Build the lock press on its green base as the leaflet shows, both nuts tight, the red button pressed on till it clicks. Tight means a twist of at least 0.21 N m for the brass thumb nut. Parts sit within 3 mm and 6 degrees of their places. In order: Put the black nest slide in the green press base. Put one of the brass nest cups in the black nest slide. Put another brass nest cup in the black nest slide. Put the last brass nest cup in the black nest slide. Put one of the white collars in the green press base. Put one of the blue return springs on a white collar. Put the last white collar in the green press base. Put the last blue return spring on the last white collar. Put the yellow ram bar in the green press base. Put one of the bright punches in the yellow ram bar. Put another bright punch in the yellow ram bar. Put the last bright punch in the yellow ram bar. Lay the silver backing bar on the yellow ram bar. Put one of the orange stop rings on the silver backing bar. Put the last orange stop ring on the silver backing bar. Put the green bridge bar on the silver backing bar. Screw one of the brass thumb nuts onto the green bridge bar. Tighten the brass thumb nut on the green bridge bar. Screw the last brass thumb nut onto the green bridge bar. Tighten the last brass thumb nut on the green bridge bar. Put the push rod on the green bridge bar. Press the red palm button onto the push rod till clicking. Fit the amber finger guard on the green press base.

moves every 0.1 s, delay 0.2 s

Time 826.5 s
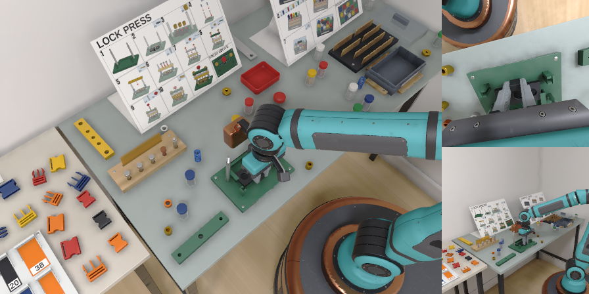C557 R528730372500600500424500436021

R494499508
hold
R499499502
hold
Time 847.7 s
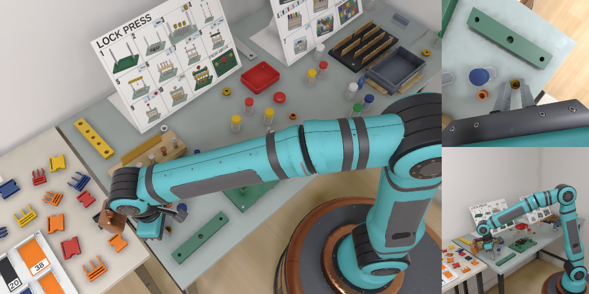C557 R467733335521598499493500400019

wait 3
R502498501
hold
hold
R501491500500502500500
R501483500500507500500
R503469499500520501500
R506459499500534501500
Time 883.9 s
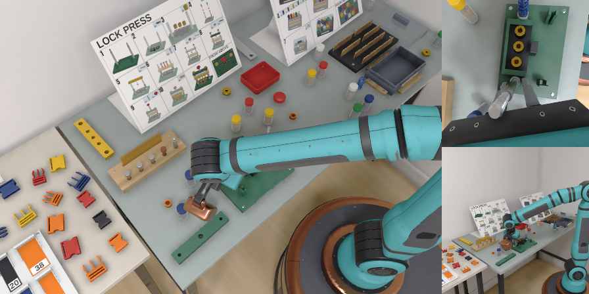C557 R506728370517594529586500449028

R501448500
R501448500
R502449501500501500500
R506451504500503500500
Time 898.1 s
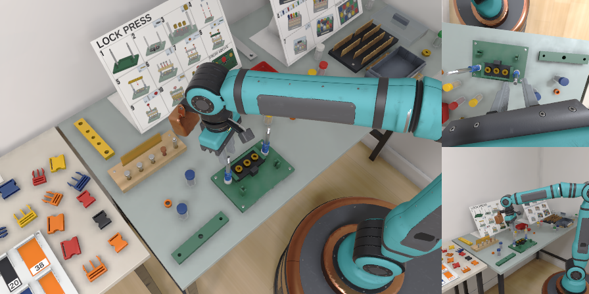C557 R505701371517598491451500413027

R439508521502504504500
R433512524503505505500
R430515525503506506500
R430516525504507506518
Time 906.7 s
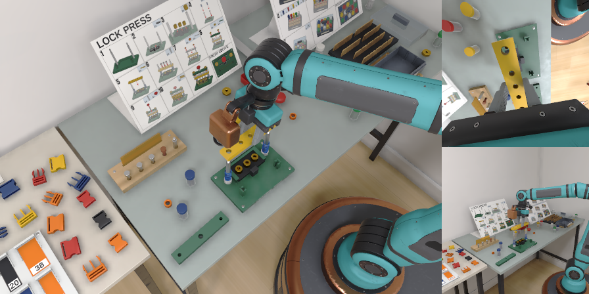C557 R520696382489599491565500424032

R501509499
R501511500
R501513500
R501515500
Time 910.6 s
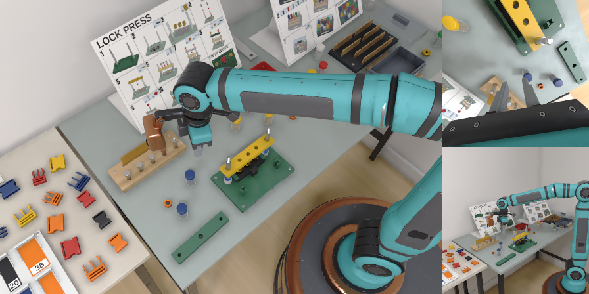C557 R483708381494600498523500403029

R432517496500522497500
R437516496500518498500
R449512497500514498500
R464509497500509499500
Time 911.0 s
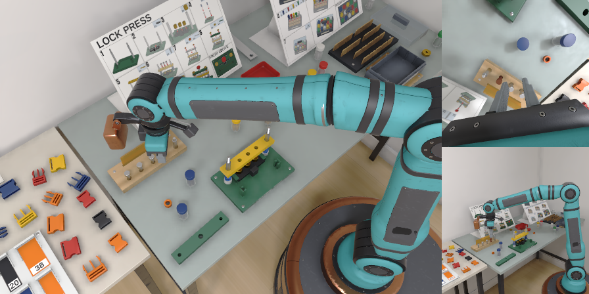C557 R461714379498600500496500400029

R480504498
R491501499
hold
hold
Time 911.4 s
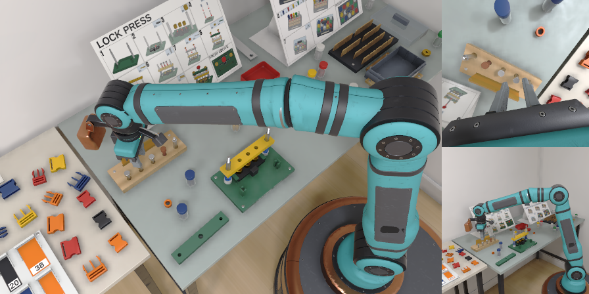C557 R447717378501600500484500401029

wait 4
R501498501
hold
hold
R502502501
R502506501
R502514501
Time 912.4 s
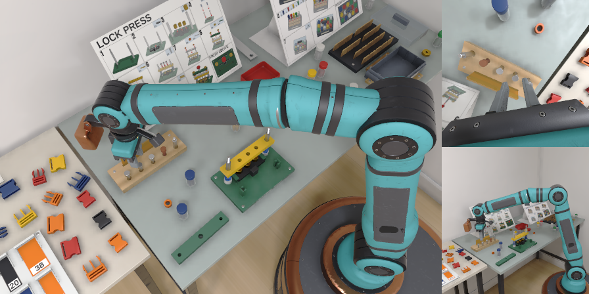C557 R446717379500600500483500401029

R501519501
R501519500
R501515500
R501509500
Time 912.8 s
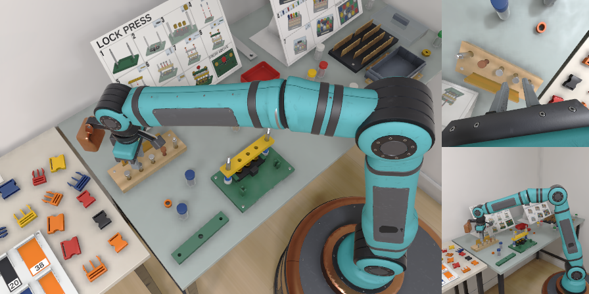C557 R446721379500600500483500401029

hold
R502502500
hold
R501499500500501500471
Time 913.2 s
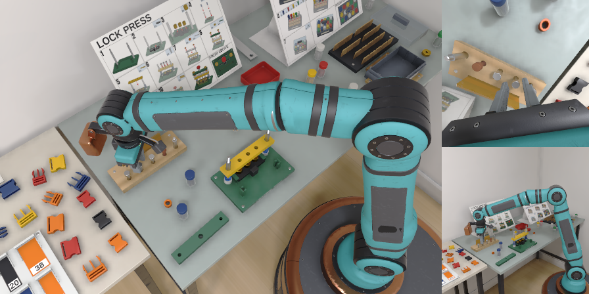C557 R446725379500600500483500401029

hold
hold
R501499501
hold
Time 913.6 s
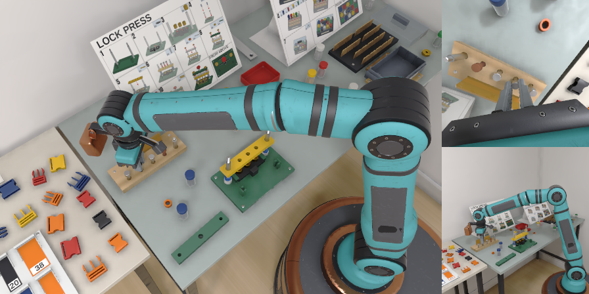C557 R446726379500600500483500402014

hold
R501493501
R502485501
R503475501
R506466501
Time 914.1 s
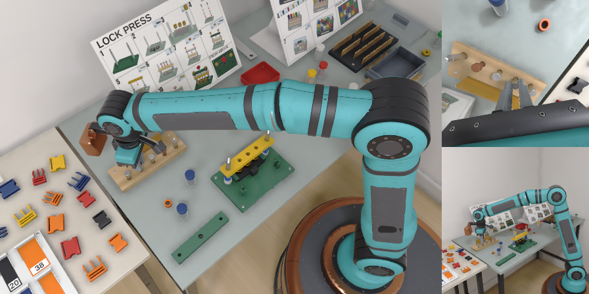C557 R446725379500600500482500402014

R517458503
R531454503
R548458505
R561465506
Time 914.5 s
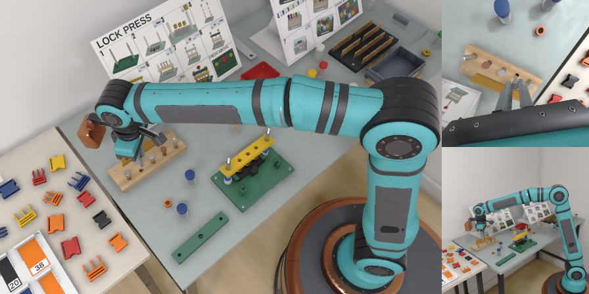C557 R448715379500600500482500402014

R569476507
R573484508
R575491509
R576494508
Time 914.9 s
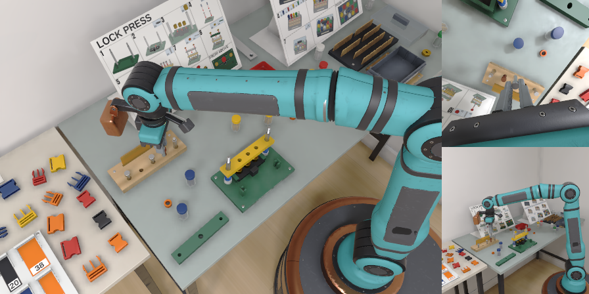C557 R466705381500600500482500402014

R576496508500501500500
R576496508
R576496508
R575496508
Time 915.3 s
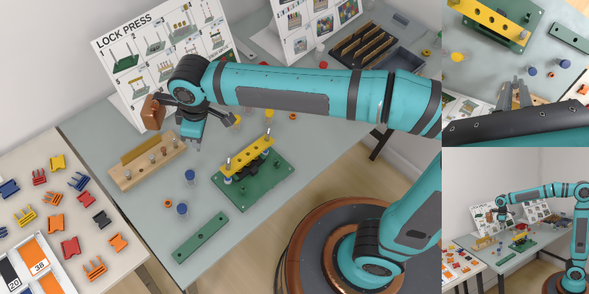C557 R490703383500600500482500402014

R573496507
R568496507
R556497506
R541498504
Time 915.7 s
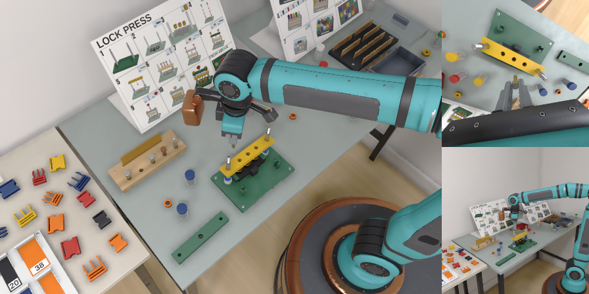C557 R513702386499600499482499402014

R524498502
hold
R504498500500501499500
hold
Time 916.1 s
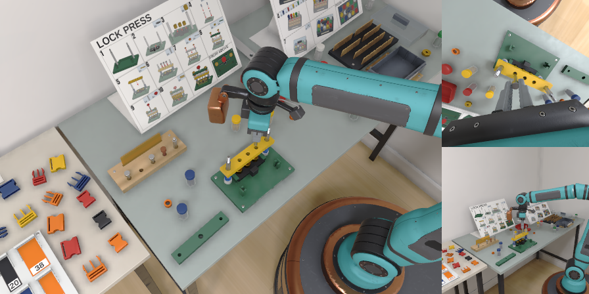C557 R525702387500600500482500402014

hold
hold
R500503499
R500507499
R500511499
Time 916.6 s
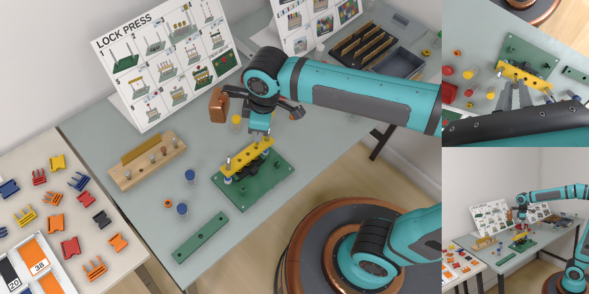C557 R526702387501600499481500402014

R501512499500500501500
R501515499
R501518499
R500522500
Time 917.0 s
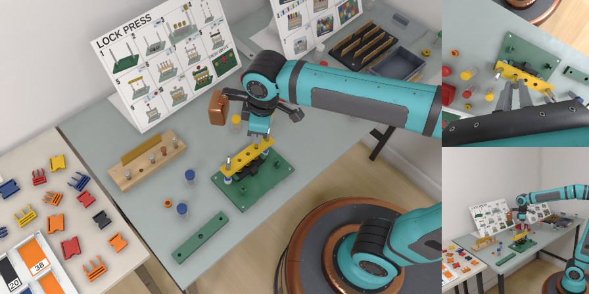C557 R525705387500600500481500402014

R501523500
R501519500
R501512500
hold
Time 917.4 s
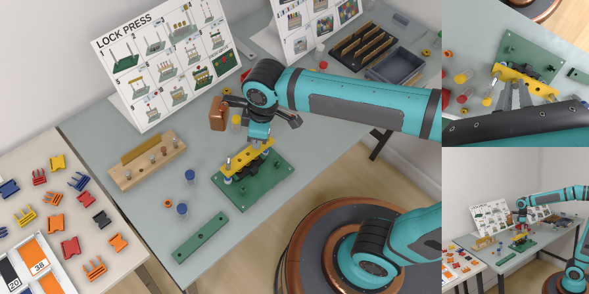C557 R525711387500600499481499402014

hold
hold
hold
hold
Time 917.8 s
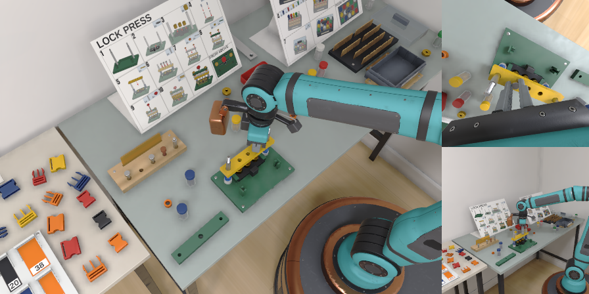C557 R525715387500600499481499402014

hold
R500500499
R500500498
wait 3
R501500499500499500510
R501500499500499500508
hold
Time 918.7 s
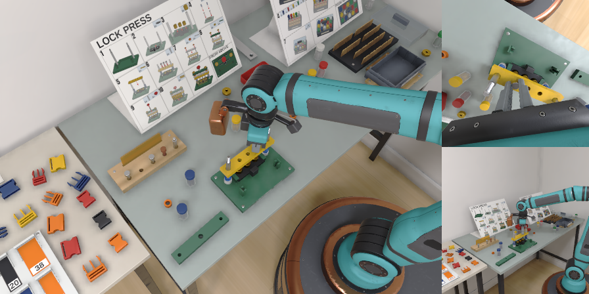C557 R525715387500600500481500402014

hold
R500495500
R500489500
R493481498
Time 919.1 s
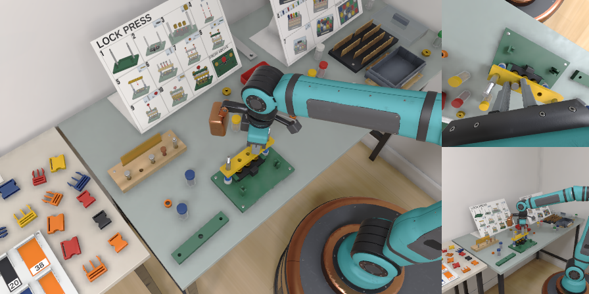C557 R525715387500600500482500402022

R481475496
R464475493
R447482491
R436492488500499500507
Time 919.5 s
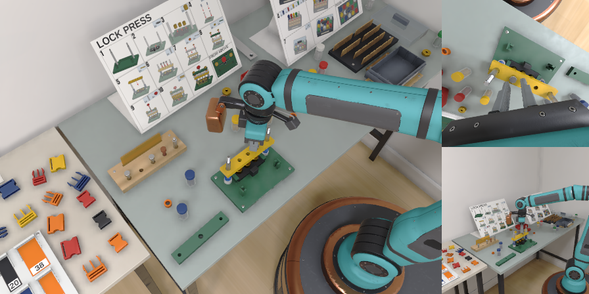C557 R522709386500600500482500402022

R431501487
R429506487500498500500
R429509487
R429511487499498501500
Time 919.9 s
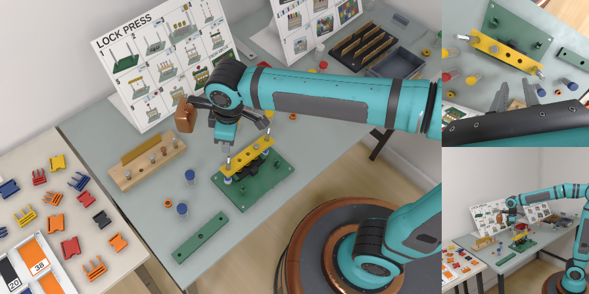C557 R506707384500600500482500402029

R429512487
R430511487500498501500
R429511487
R429511487500498501500
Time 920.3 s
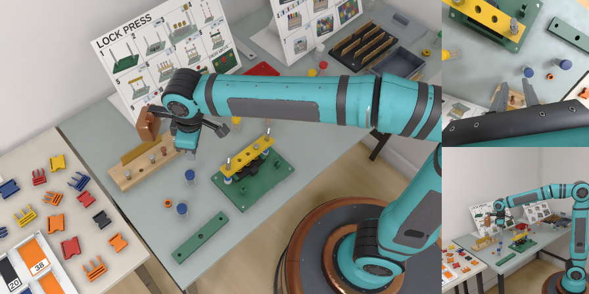C557 R480710379500600500484500401029

R429511487
R431511487
R434510488500499501500
R443509490
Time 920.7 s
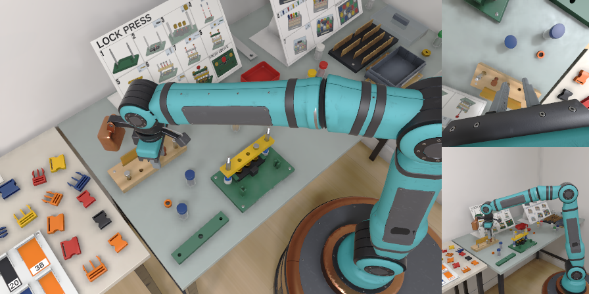C557 R458714375500600500486500401029

R456507492
R472504495
hold
hold
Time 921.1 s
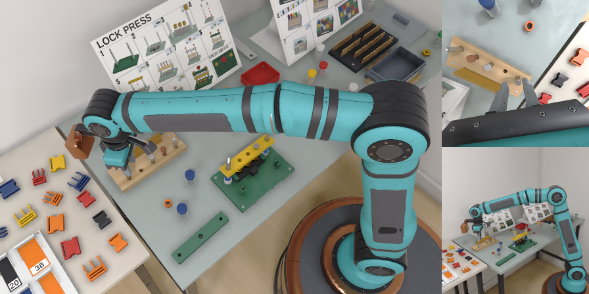C557 R440717372500600500487500401029

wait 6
R502498501
hold
hold
R501502501
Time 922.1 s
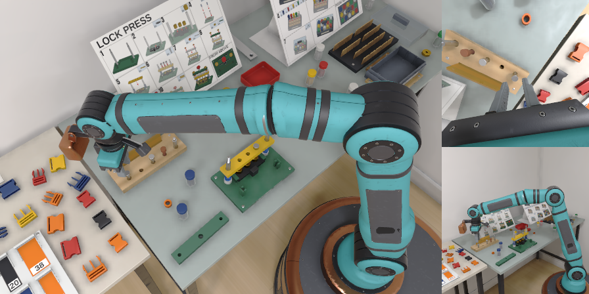C557 R438718372500600500487500401029

R501506501
R501513501
R502518501
R502518501
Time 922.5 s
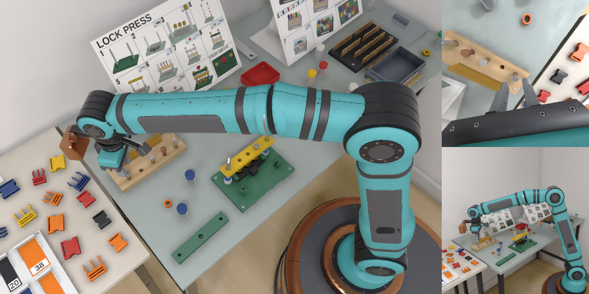C557 R438718372500600500487500401029

R502514500
R501509500
R501505500
hold
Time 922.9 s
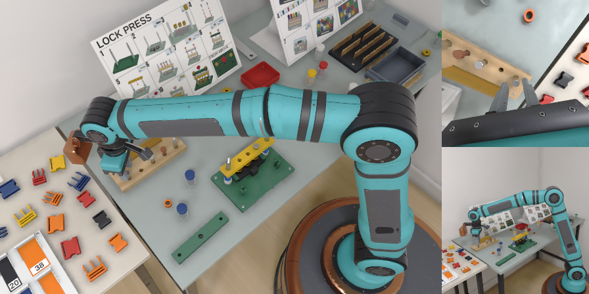C557 R438724372500600500487500401029

hold
hold
R501499500500499500471
hold
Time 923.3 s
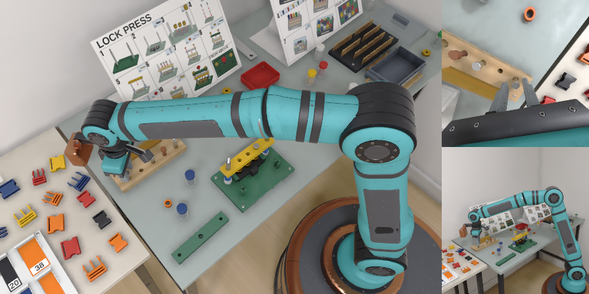C557 R438726372500600500487500401029

hold
hold
hold
hold
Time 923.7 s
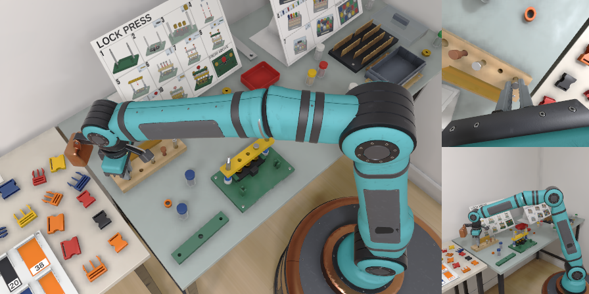C557 R438726372500600500487500401014

R501492501
R501485501
R503474501
R506466501
R519457502
R533453504
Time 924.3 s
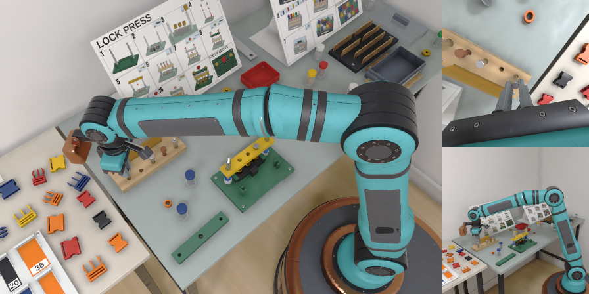C557 R438721372500600500488500401014

R551457506
R563466508
R571477510
R575486510
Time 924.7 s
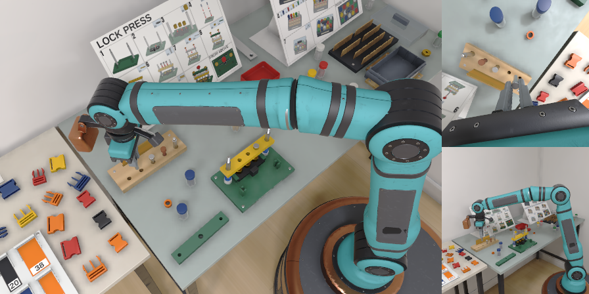C557 R448708373499600500488500401014

R576491510
R577494510
R577495510
R577496510
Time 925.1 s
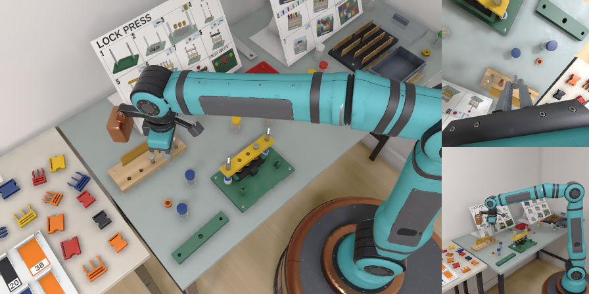C557 R471704376499600500488500401014

R577496509
R576497509
R574496509
R570497509
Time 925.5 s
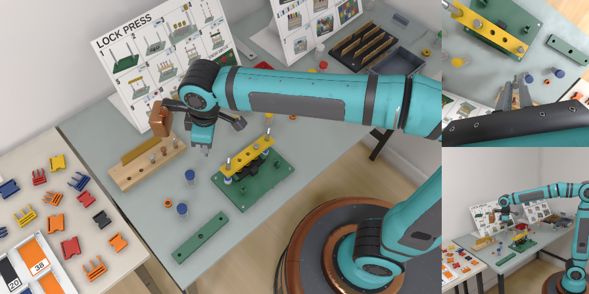C557 R495703379499600500488500401014

R557497507
R542498505
R524498502
hold
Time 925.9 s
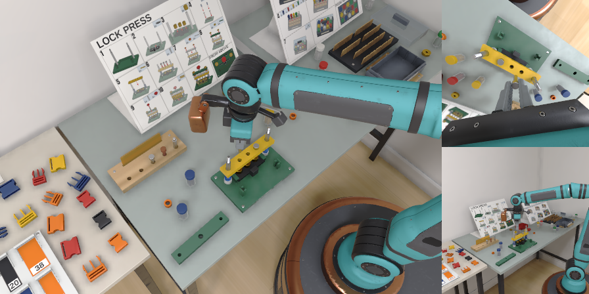C557 R516702382499600500488500401014

hold
R502499500
hold
hold
R501503499
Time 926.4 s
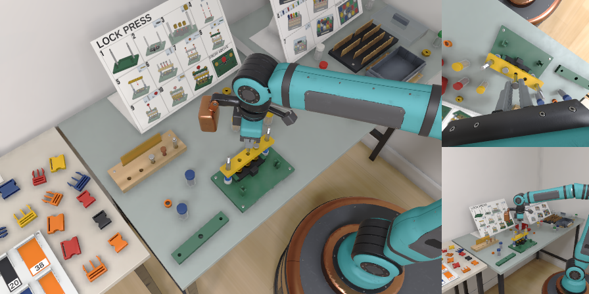C557 R520702382500600500488500401014

R500507499501500500500
R500511499
R500512500502500499500
R501515500
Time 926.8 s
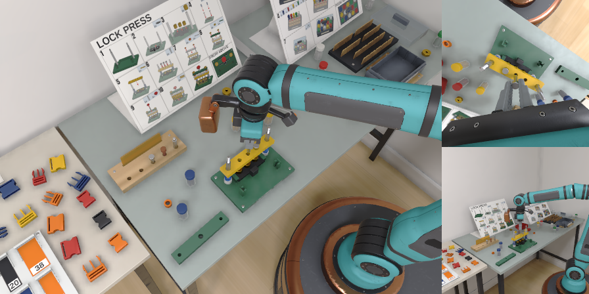C557 R520703382500600500488500401014

R501518500501500500500
R501522500
R501522500
R501518500
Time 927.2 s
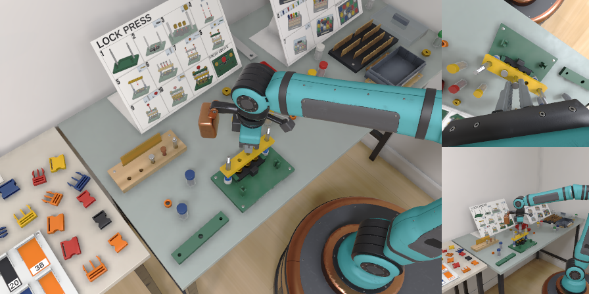C557 R520708382500600502488502401014

R501512499
R501506499
hold
R501500500
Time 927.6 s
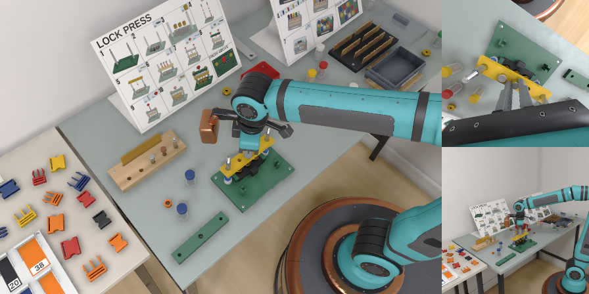C557 R520714382500600502488502401014

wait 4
R500500499
hold
hold
hold
R501500499500500500510
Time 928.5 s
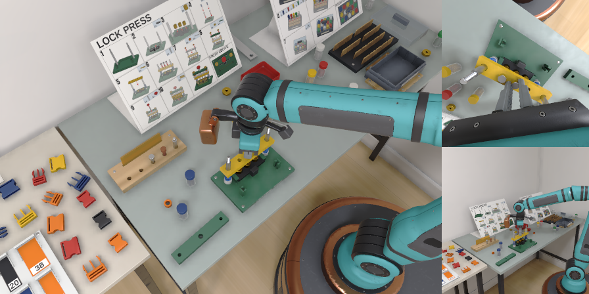C557 R520715382500600502488502401014

R501500499500500500508
hold
R501499500
R501498500
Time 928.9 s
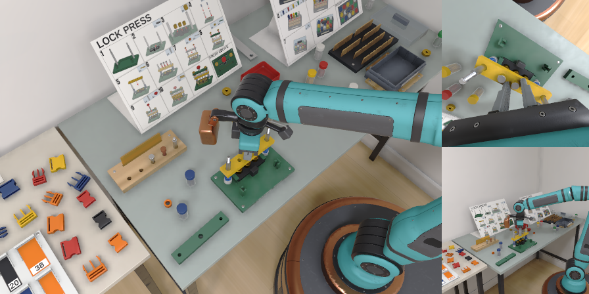C557 R520715382500600502488502401022

R501493500
R499488500
R489487500
R475489501
R456495501500499500500
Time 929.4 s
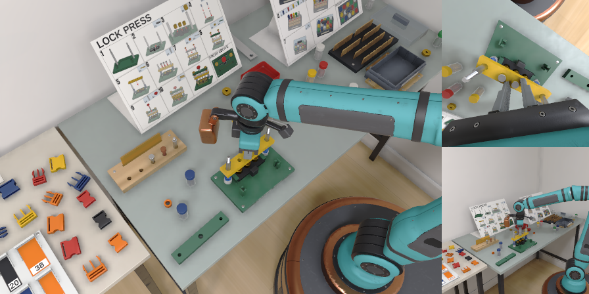C557 R519713382500600502488502401022

R442499502499499500507
R432503502
R428506502499499500500
R427508502499498501500
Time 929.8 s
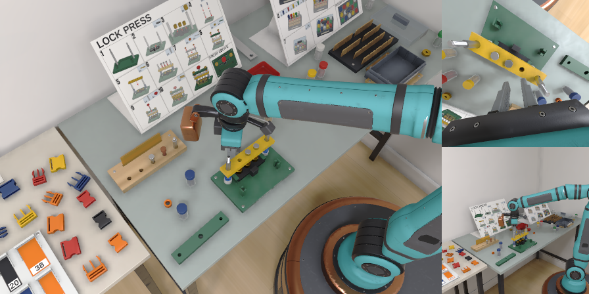C557 R506711383500600501488501401029

R427508502
R427508502500498501500
R427508502
R429509502500498500500
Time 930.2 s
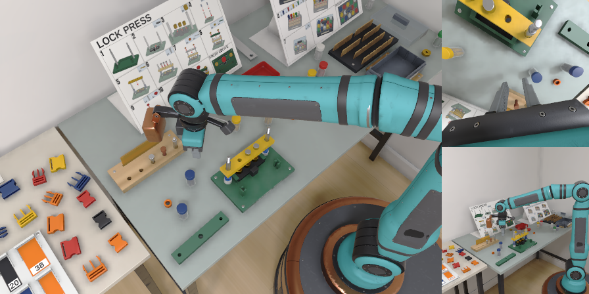C557 R483714384500600500490501401029

R434508502
R447506502499499501500
R462504502
R479501501
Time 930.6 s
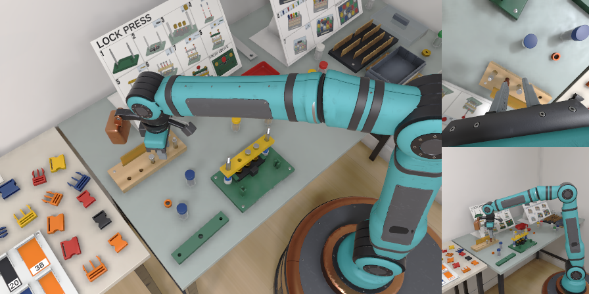C557 R461717385501600501492501400029

R491500500
hold
hold
hold
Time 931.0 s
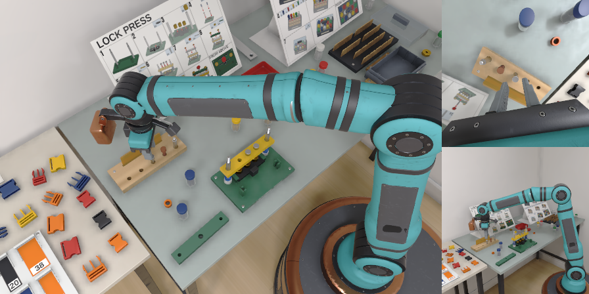C557 R453718385500600500492500400029

R501502500
R501506500
R501513501
R501518501
R501518501
R501515500
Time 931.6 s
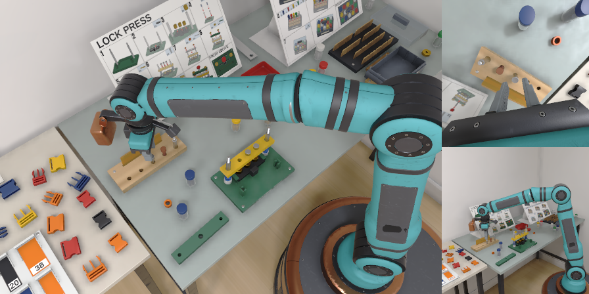C557 R453719385500600500492500400029

R501509500
R501505500
hold
hold
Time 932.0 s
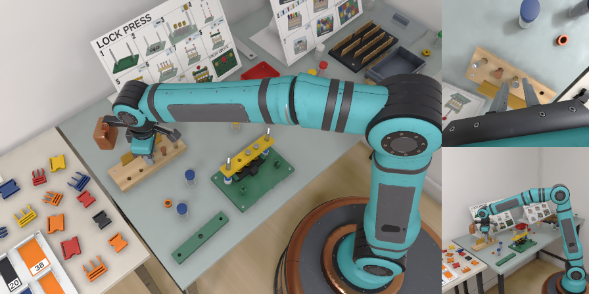C557 R453725385500600500492500400029

hold
R501499500500500500471
hold
hold
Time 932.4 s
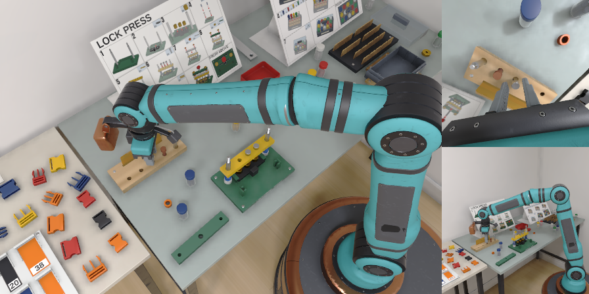C557 R453726385500600500492500400029

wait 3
R501492500
R501485500
R501475500
R504467501
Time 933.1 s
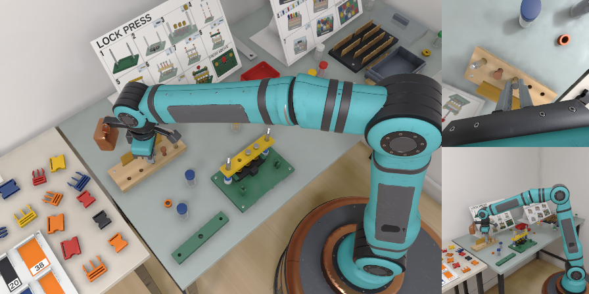C557 R453726385500600500492500400014

R512457505
R524451510500499500500
R540454517
R554465521
